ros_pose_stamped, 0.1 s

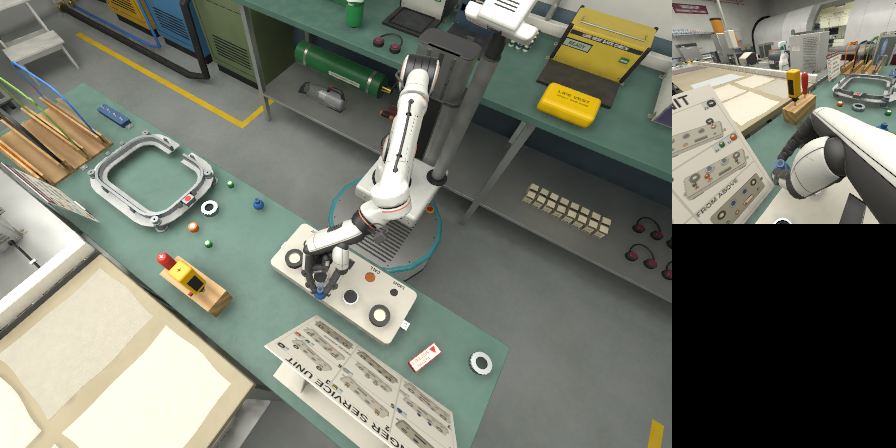R 709 114 133, 59 26 -76, 42 -91 1, 3, tips 21 49 176, 22 82 178, 10 64 89, -15 61 79, -31 60 72. Base. Camera 902 294 926, -41 -28 -87, -58 81 1
pose: {position: {x: 0.7092, y: 0.1135, z: 0.1333}, orientation: {x: -0.916, y: -0.206, z: -0.337, w: 0.068}}
gripper: {position: 0.0030}
thumb: {thumb_x: 0.0211, thumb_y: 0.0489, thumb_z: 0.1761}
index: {index_x: 0.0225, index_y: 0.0824, index_z: 0.1778}
middle: {middle_x: 0.0095, middle_y: 0.0640, middle_z: 0.0891}
ring: {ring_x: -0.0147, ring_y: 0.0610, ring_z: 0.0795}
little: {little_x: -0.0313, little_y: 0.0598, little_z: 0.0722}
base: {forward: 0.0000, left: 0.0000, turn_left: 0.000}

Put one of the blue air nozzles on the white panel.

pose: {position: {x: 0.6799, y: 0.1497, z: 0.1331}, orientation: {x: -0.911, y: -0.232, z: -0.331, w: 0.080}}
gripper: {position: 0.0000}
thumb: {thumb_x: 0.0225, thumb_y: 0.0635, thumb_z: 0.1717}
index: {index_x: 0.0242, index_y: 0.0692, index_z: 0.1732}
middle: {middle_x: 0.0094, middle_y: 0.0638, middle_z: 0.0890}
ring: {ring_x: -0.0151, ring_y: 0.0616, ring_z: 0.0790}
little: {little_x: -0.0307, little_y: 0.0597, little_z: 0.0722}
base: {forward: 0.0000, left: 0.0001, turn_left: 0.000}
